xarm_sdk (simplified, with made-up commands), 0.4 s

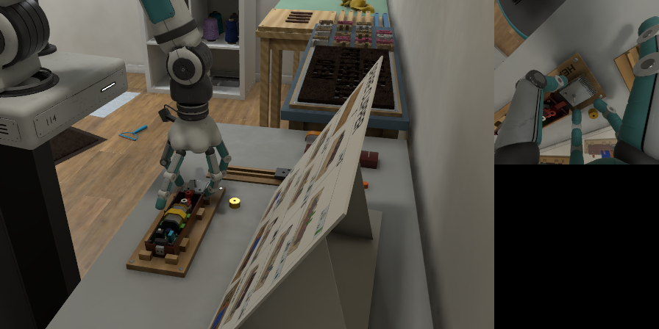R 404 60 843, 0 0 -100, 99 15 0, 58, tips 0 -37 146, 112 -36 129, 23 31 146, -21 29 147, -112 -37 129. Base. Camera 788 -694 1364, -30 82 -50, 94 34 0
arm.set_servo_cartesian([403.8, 59.9, 842.6, -180.0, 0.0, 98.6])
arm.set_gripper_position(314)
arm.move_thumb(0.0, -36.8, 146.5)
arm.move_index(111.9, -36.4, 128.9)
arm.move_middle(22.7, 31.2, 146.4)
arm.move_ring(-21.2, 29.2, 146.7)
arm.move_little(-111.6, -36.6, 129.2)
base.move(0.0, 0.0, 0.0)

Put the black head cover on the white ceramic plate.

arm.set_servo_cartesian([403.1, 60.3, 873.4, -180.0, 0.0, 98.6])
arm.set_gripper_position(315)
arm.move_thumb(0.0, -36.6, 146.5)
arm.move_index(111.8, -36.5, 129.0)
arm.move_middle(23.0, 31.4, 146.4)
arm.move_ring(-21.2, 28.8, 147.0)
arm.move_little(-111.6, -36.6, 129.1)
